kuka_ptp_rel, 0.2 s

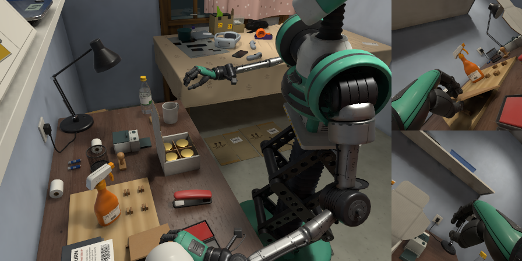R joints -31 54 12 119 12 12 38, 467 -286 265, 75 34 -57, 51 24 82, 13, tips 15 33 124, 24 61 125, 7 61 125, -10 40 66, -22 39 59. L joints -7 24 21 78 117 -45 -99, 484 397 83, 66 -26 -70, -66 25 -71, 12, tips 15 -32 124, 24 -60 125, 6 -58 125, -10 -40 66, -21 -39 60. Torso joints 311. Base. Camera 389 839 821, 3 -81 -58, -100 -4 0

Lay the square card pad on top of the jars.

R: GRIP(13.4)
L: PTP_REL {A1 -0.44, A2 -0.20, A3 0.97, A4 2.11, A5 0.47, A6 -0.20, A7 0.90}
L: GRIP(4.6)
L: SET_thumb({thumb_x 0.1, thumb_y -2.3, thumb_z 0.0})
L: SET_index({index_x 0.0, index_y 2.4, index_z 0.1})
L: SET_middle({middle_x 0.0, middle_y 3.0, middle_z 0.1})
